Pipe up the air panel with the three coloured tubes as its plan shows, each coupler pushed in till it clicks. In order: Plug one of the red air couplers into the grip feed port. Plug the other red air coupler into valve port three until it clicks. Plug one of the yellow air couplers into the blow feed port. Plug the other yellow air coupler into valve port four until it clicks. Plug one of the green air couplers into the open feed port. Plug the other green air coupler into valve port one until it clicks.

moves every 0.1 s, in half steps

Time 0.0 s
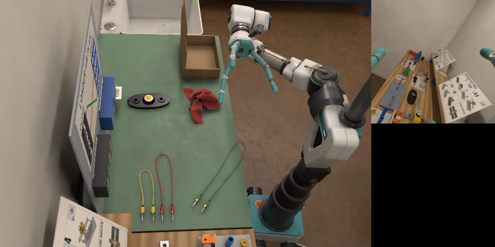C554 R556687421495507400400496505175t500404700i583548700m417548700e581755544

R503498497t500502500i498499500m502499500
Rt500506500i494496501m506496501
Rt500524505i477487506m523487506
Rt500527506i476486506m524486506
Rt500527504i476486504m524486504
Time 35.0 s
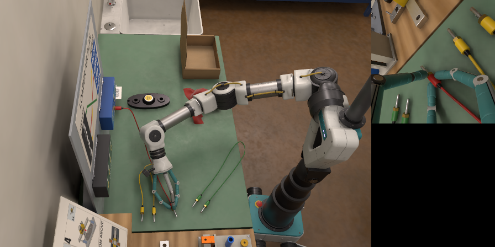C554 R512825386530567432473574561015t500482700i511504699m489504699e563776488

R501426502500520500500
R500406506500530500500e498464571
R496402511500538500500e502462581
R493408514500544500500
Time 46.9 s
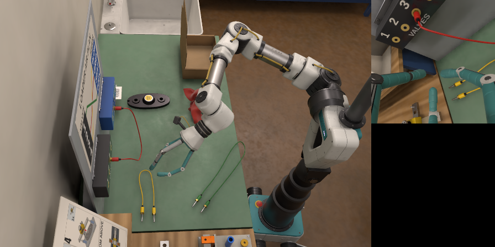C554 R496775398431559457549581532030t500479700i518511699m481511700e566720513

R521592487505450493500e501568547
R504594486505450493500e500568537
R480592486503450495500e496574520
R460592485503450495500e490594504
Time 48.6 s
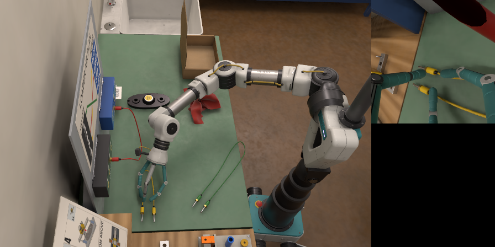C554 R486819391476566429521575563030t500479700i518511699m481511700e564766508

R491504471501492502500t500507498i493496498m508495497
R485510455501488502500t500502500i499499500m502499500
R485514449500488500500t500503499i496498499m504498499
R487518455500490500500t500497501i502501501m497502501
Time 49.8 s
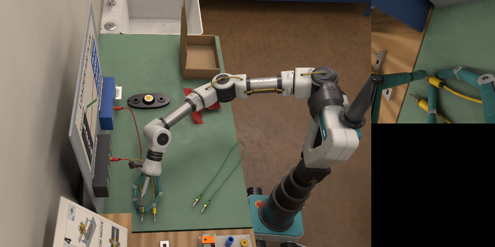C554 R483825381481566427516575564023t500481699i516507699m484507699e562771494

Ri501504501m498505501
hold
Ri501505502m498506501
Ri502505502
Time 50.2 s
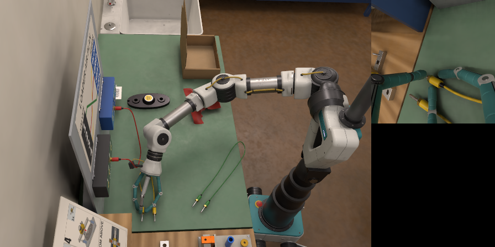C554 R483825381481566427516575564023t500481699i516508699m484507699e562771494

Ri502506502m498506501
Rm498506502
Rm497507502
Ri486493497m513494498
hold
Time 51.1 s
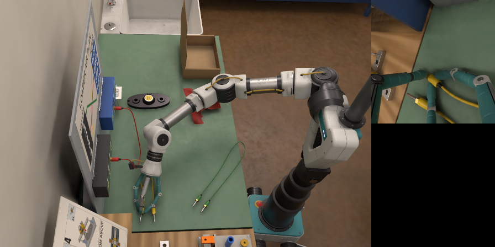C554 R483825381482566427516575564016t500481699i511503699m488503699e562771494

hold
hold
hold
hold
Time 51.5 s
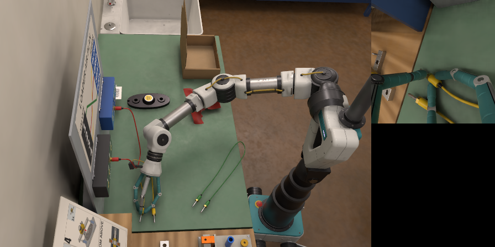C554 R483825381481566427516575564016t500481699i511504699m488504699e562771494

hold
Ri492498499m509498498
Ri483494495m518495494
hold
Ri483496494
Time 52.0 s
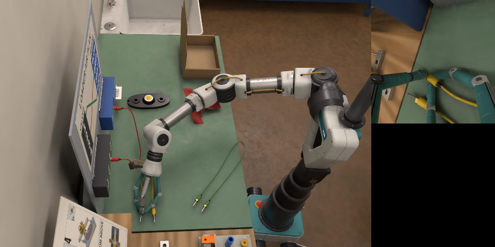C554 R483826381482566427516575564015t500481699i510502699m489502699e562771494

Ri484498494m518498494
Ri484498495
hold
hold
hold
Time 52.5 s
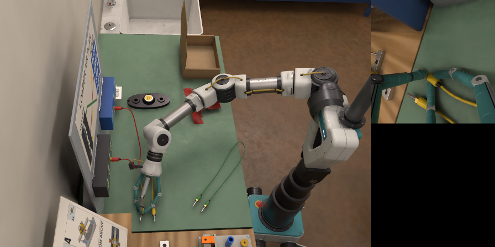C554 R483826381482566427516575564015t500481699i510502699m489502699e562771494

R513480497500502500500
R526458499500506500500
R541432507501512502500
R551414519501516502500
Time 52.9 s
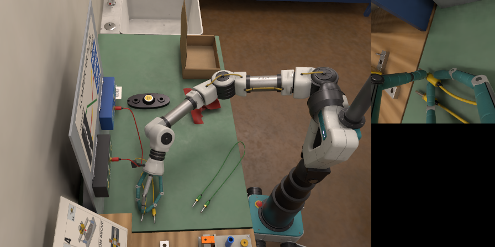C554 R485821381479566428518575564015t500481699i511502699m489502699e562768498

R556404536500524500500
R557400556502530499500
R555398574502538499500
R554396586502542499500e531360596
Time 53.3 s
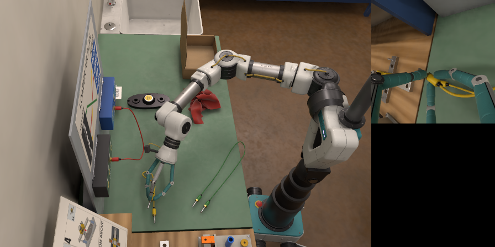C554 R493806389468567433527575561015t500481699i511502699m489502699e563751514

R554398591500544497500
R551398594500544497500
R545402596500546497500
R536404599500548497500
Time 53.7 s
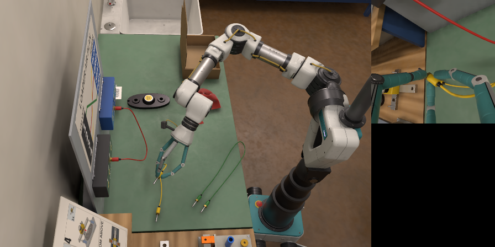C554 R499792403455566441539575554015t500481699i511502699m489502699e570730527

R525408601502550499500
R516410603502552499500e554420546
R503416604503552497500e550430539
R495422603503552497500e545440530
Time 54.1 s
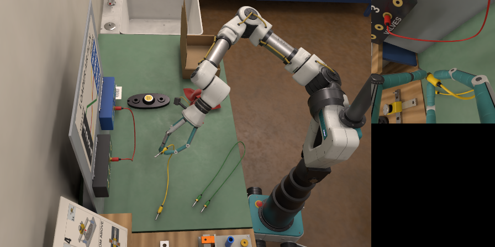C554 R502776423439567457554574539015t500481699i511502699m489502699e579717536

R485430601502552499500e539454527
R475436596502550499500e533456516
R456446584502548499500
R436458567502544499500
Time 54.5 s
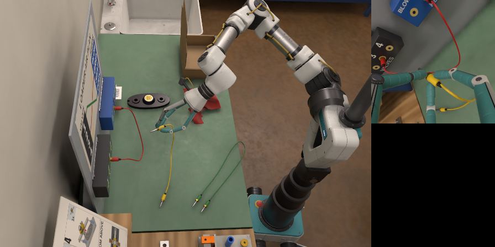C554 R497765440430567475564574523015t500481699i511502699m489502699e584709538

R418476540502538499500
R408490520502532499500
R405502504500524500500
R407506494501520502500
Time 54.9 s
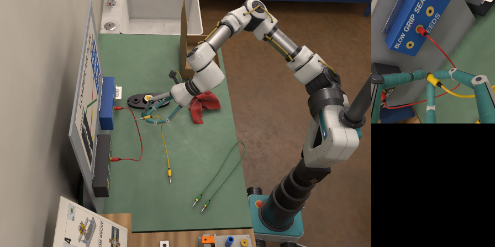C554 R483763447428568489568573510015t500481699i511502699m489502699e580708531

R416510492501516502500e462510445
R431506491501514502500e469506450
R455504494
R478500496
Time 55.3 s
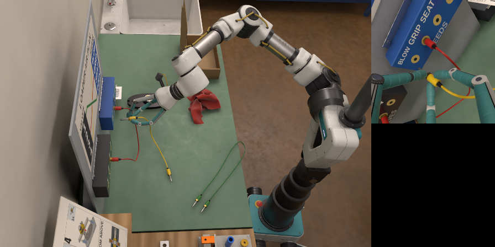C554 R471765446427569495568573505015t500481699i511502699m489502699e574709523

hold
hold
hold
hold
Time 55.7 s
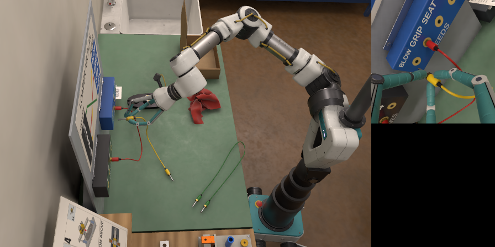C554 R470765446427568496568573505015t500481699i511502699m489502699e574709522

hold
R500498497500504500500
R496498495499510498500
R492498494499514498500
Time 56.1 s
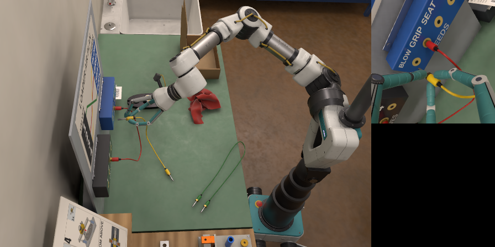C554 R469765446427568497568573504015t500481699i511502699m489502699e573709521

R491496492500516497500
R491498492500516497500
R490496495500516497500
R486498496
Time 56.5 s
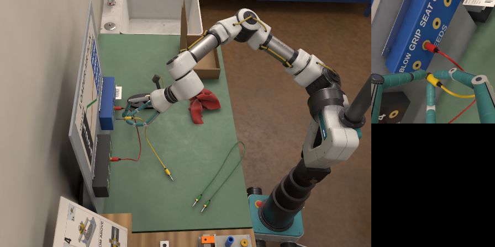C554 R467765446428570503569572497015t500481699i511502699m489502699e571708516

R482498497500508500500
R479498497
R478498496
R478496496
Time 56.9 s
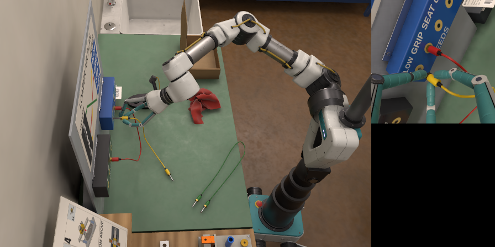C554 R464765446429570505570572495015t500481699i511502699m489502699e570709513

R480496496
hold
R492498497
hold
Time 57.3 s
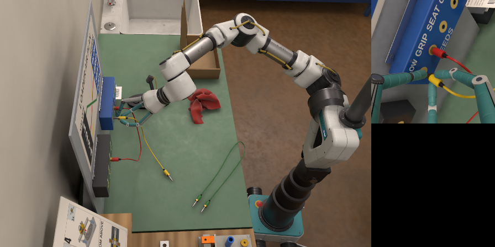C554 R462765446429570505570572495015t500481699i511503700m490504699e569709511

hold
hold
hold
hold
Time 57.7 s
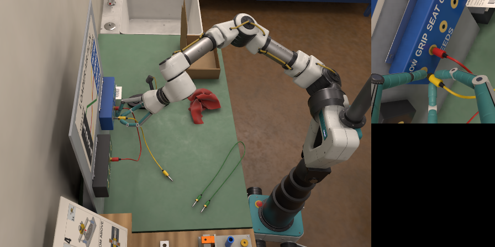C554 R462765446429570505570572495015t500481699i512503700m490504699e569709511

hold
hold
hold
hold
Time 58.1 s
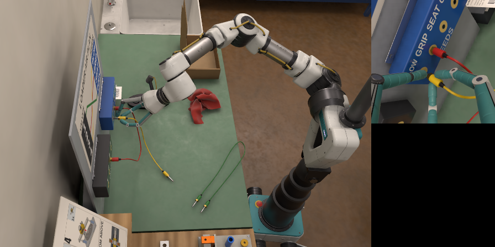C554 R462765446429570505570572495015t500481699i512503700m490504699e569709511

hold
hold
hold
hold
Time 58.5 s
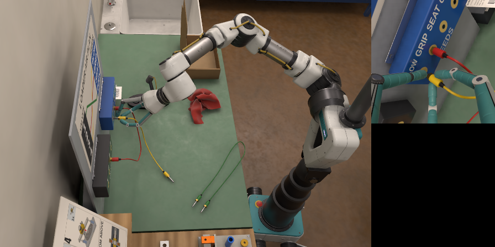C554 R462765446429570505570572495015t500481699i512503700m490504699e569709511

hold
hold
hold
hold
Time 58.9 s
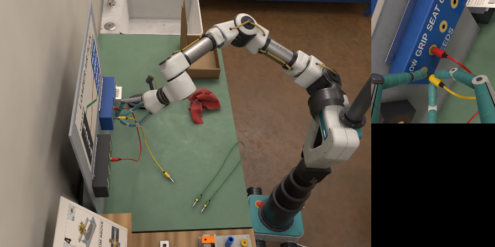C554 R462765446429570505570572495015t500481699i512503700m490504699e569709511

hold
hold
hold
Ri506504500m492505500
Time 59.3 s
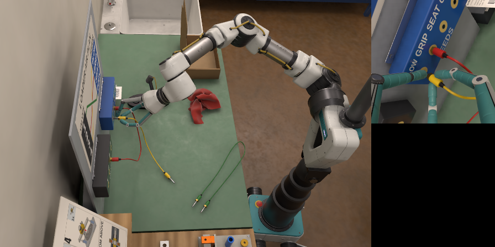C554 R462765446429570505570572495015t500481699i512503700m490504699e569709511

Ri510506500m491505499
Ri510505499
Ri507504500m493504500
Ri499501500m499501501
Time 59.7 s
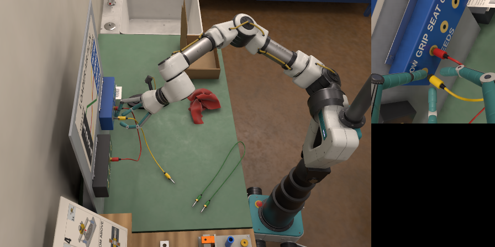C554 R461765446428570505569572495030t500481699i522509699m481510699e569710511

Ri496501500m501500501
hold
Rm502500500
Rm501500500
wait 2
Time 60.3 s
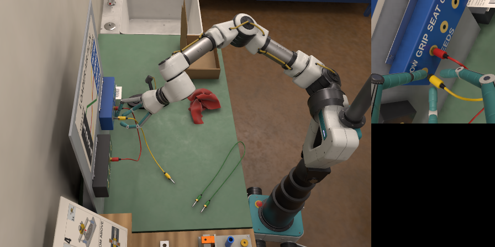C554 R461765446428570505569572495027t500481699i518510699m482510699e569709511

R510498499501496507500
R517500498501490513500
R525500502501484523500
R532502504501482528500
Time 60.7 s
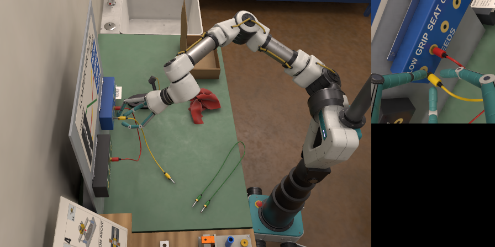C554 R463765446423564501564577499027t500481699i518510699m483510699e571709515

R531502502501482528500
R527500500500484524500
R518498500500488516500e515502532
R511498498499494508500e510498518
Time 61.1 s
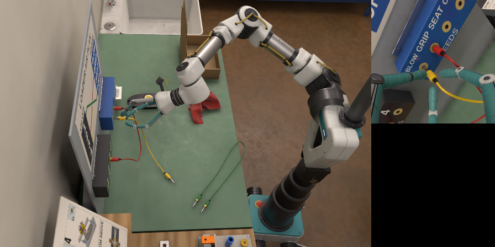C554 R466765446416554495553584504027t500481699i518510699m483510699e574710523

hold
hold
hold
hold
Ri488494499m511494499
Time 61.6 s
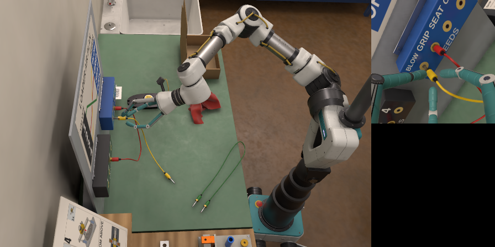C554 R466765446415553494553585504027t500481699i517510699m483510699e575709524

hold
Ri488494499m512493499
Ri493496499
Ri489494497m511494497
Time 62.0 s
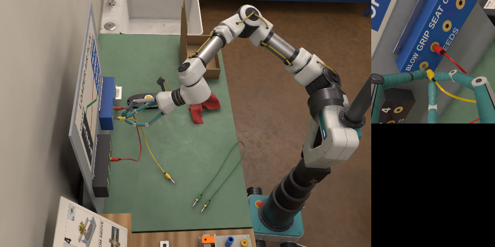C554 R466765446415553494553585504012t500481699i508504699m492504700e575709524

Ri485492495m515493495
Ri484493494m517493494
R499498498i481494493m519495493
Ri479496492m521497492
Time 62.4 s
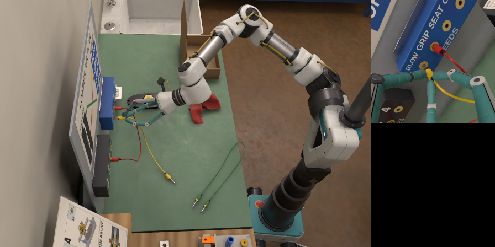C554 R467765446415553494553585504010t500481699i507501699m493501699e575709524

Ri478498492m522499492
hold
hold
hold
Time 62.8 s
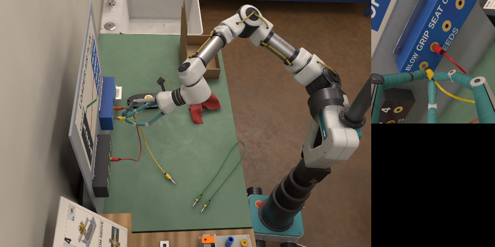C554 R467765446415553494553585504010t500481699i507503699m493503699e575709524

R489496496
R478496496
R468494496
R463494495
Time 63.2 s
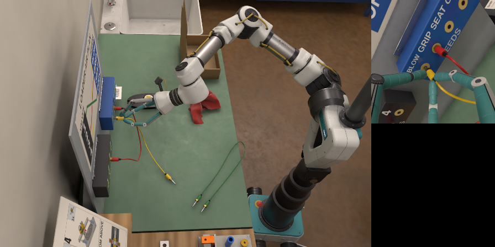C554 R464764446416553494553584504012t500481699i508505700m493505699e574709523

R461492495
R456494496i482493493m521492491
R462498496i482493493m518494493
hold
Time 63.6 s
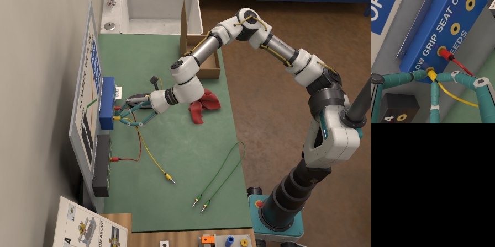C554 R461763446416554494554584504015t500481699i508509699m494509699e573710521

R489500499
R497504500
R504506499
R510506499
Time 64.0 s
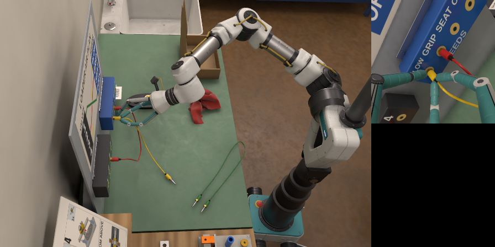C554 R461764446416553494553585504013t500481699i508507699m494506699e573710521

R510504499
hold
hold
Ri484497495
Ri485497495
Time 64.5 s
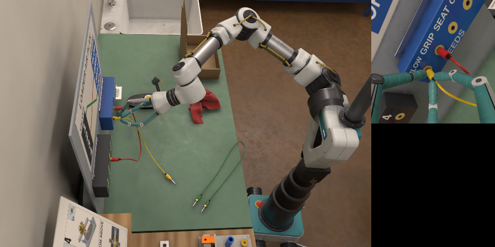C554 R462765446415553494553585504010t500481699i508503699m494503699e573710522

Ri486497496m517497494
hold
Rt500502500i507506500m491506501
Rt500497500i513510500m483510501
Ri515511499m482511500
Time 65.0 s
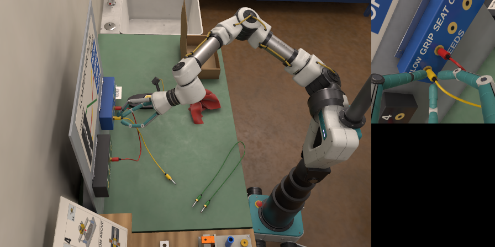C554 R462765446415553494553585504027t500480699i517510699m483510700e573710522

Ri508505500m491505500
R505494496i501500500m500499500
R516484497i497498500m503498500
R531472499500498500500i498498500
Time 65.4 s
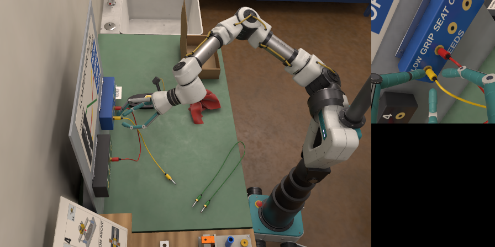C554 R463764446415553494553585504033t500478699i520512699m480512699e573710523

R553468496502488499500e527484537
R568470493500476497500m501500500e538486555
R579484490502464496500
R580494488500456494500
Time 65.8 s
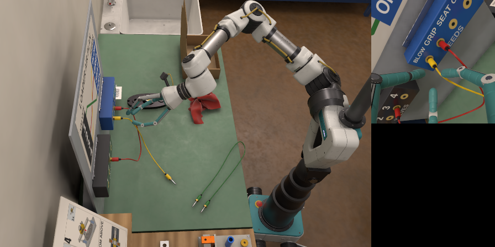C554 R473760444417554484553584511032t500478699i520511699m480511699e579708530

R579506484502450493500
R573512484502448493500
R565520483503448495500
R556526482503448495500
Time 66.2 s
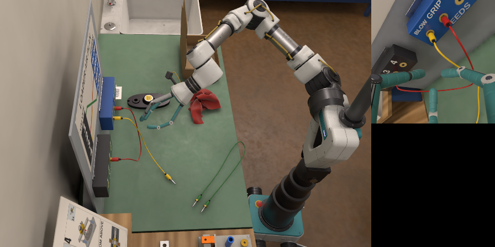C554 R485763441427558463551582527032t500478699i520511699m481511699e585712541

R545534485503448495500
R534544484503446495500
R527548485505446496500
R522552486503446497500
